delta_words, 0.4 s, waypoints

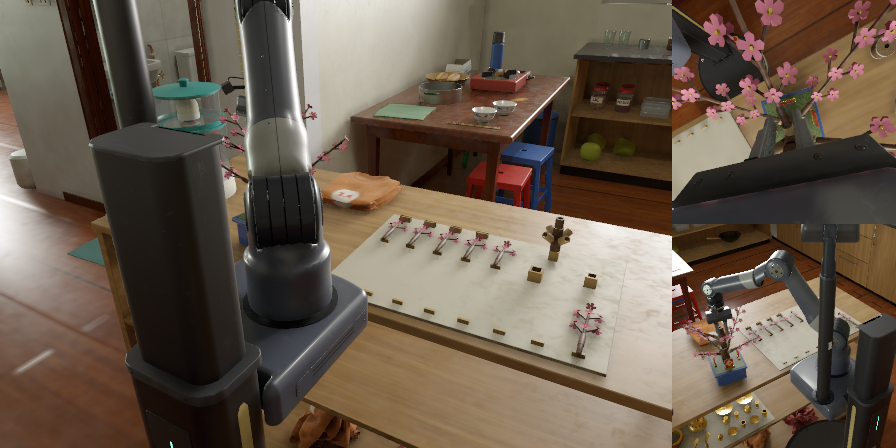R -212 408 1247, -18 96 -20, -75 0 67, 25. Base. Camera 1449, -1 44 90, 100 3 0

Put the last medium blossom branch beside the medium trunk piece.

R right 29 up 40 near 5 cw 3 B500500500
